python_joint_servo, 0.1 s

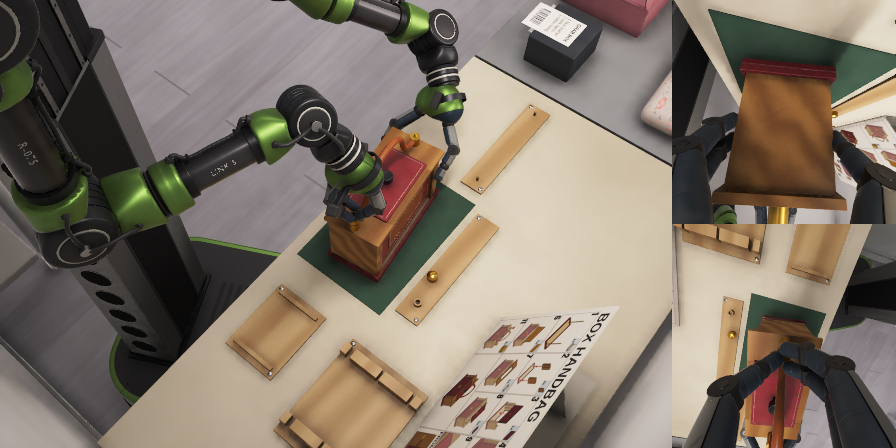R joints -41 -10 106 -30 -71 -129, 387 -18 979, -1 0 -100, -99 11 1, 0, tips 0 -9 145, 12 4 144, -12 5 144. L joints 23 14 42 69 -72 126, 453 179 872, -26 -77 -59, 95 -32 0, 94, tips 0 56 146, 12 -55 147, -12 -55 147. Torso joints 836. Base. Camera 551 -636 2039, -15 48 -86, 97 24 -4
right.servo_j([-0.723, -0.169, 1.856, -0.521, -1.231, -2.249])
right.gripper.move(0.000)
right.move_thumb(0.000, -0.009, 0.145)
right.move_index(0.012, 0.004, 0.144)
right.move_middle(-0.012, 0.005, 0.144)
left.servo_j([0.395, 0.250, 0.736, 1.211, -1.259, 2.192])
left.gripper.move(0.094)
left.move_thumb(0.000, 0.056, 0.146)
left.move_index(0.012, -0.055, 0.147)
left.move_middle(-0.012, -0.055, 0.147)
torso.move(0.836)
base.move(0.000, 0.000, 0.000)

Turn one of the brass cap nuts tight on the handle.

right.servo_j([-0.774, -0.066, 1.746, -0.699, -1.632, -1.664])
right.move_index(0.012, 0.009, 0.147)
right.move_middle(-0.012, 0.006, 0.147)
left.servo_j([0.395, 0.251, 0.737, 1.211, -1.259, 2.194])
left.gripper.move(0.079)
left.move_thumb(0.000, 0.046, 0.147)
left.move_index(0.012, -0.046, 0.148)
left.move_middle(-0.012, -0.046, 0.148)
